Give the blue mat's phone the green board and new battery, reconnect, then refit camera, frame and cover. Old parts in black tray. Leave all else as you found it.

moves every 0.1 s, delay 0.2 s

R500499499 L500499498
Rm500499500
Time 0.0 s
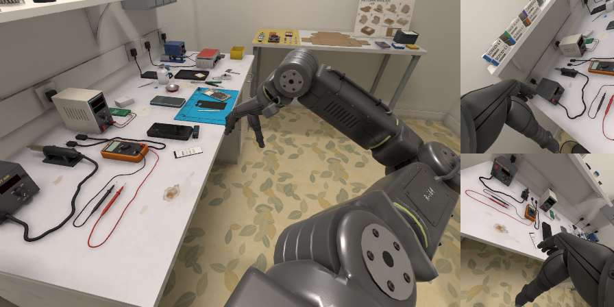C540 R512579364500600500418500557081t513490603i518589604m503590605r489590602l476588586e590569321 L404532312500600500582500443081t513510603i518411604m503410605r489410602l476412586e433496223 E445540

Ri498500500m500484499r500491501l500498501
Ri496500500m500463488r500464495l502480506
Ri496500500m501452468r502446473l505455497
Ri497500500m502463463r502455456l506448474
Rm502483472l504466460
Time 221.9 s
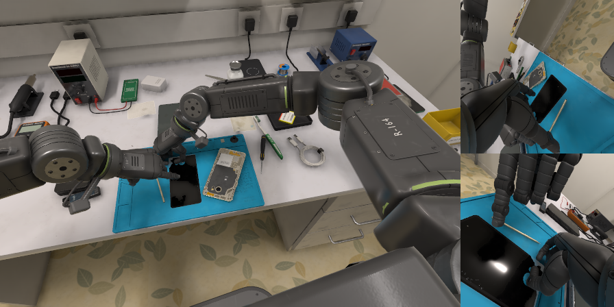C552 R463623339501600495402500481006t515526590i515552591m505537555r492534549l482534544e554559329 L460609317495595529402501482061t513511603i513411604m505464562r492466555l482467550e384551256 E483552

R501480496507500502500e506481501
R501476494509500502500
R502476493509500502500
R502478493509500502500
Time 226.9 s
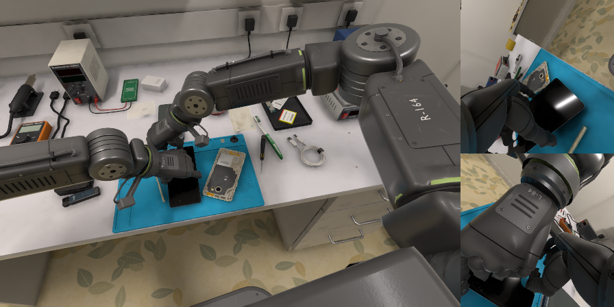C552 R464610336498599512402500480009t514524590i515555591m505537562r491534553l482533549e558545329 L474617323495596528402500480049t512503604i512421605m505463555r491466549l482466544e393555270 E483552

R543474508
R556481510500501500500r500500501e552494488
R557489510l501500500
R549494508
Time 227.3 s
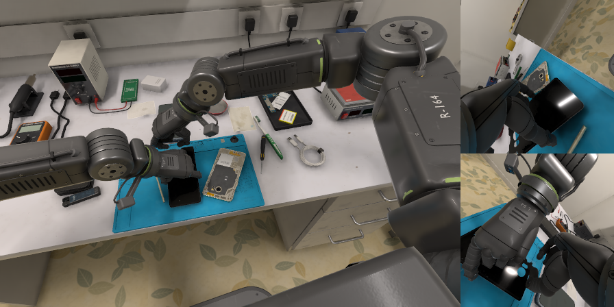C552 R471602338498599512402500481009t514524590i515555591m505537562r491534555l482533550e566542328 L474617323495596528402500480049t512503604i512421605m505463555r491466549l482466544e393555270 E483552

R534497505
hold
hold
hold
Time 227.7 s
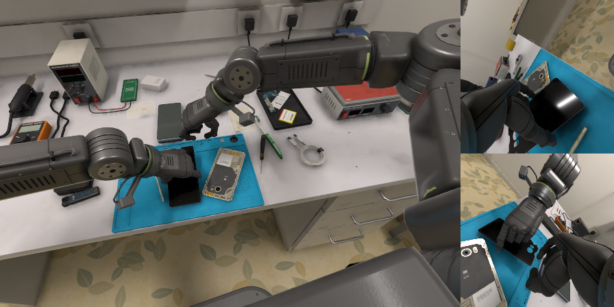C552 R486599341497599512402499481009t514524590i515555591m505537562r491534555l482533550e580542324 L474616323495596528402500480049t512503604i512421605m505463555r491466549l482466544e392555270 E483552

hold
hold
R500493498495503502500
R499485496490507504500 L500498499
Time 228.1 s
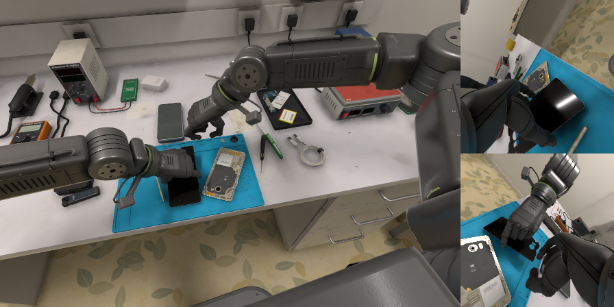C552 R488599341498599512402500481009t514524590i515555591m505537562r491534555l482533550e582542323 L474616323495596528402500480049t512503604i512421605m505463555r491466549l482466544e393555270 E483552

R498475493483513506500 L501489499501501499500
R497468491477517507500 L501478498503502499500
R497464490474519509500e510496495 L502468497510504497500t501491501i500508501r500499500
R497462489472521510500 L503462495517508494500
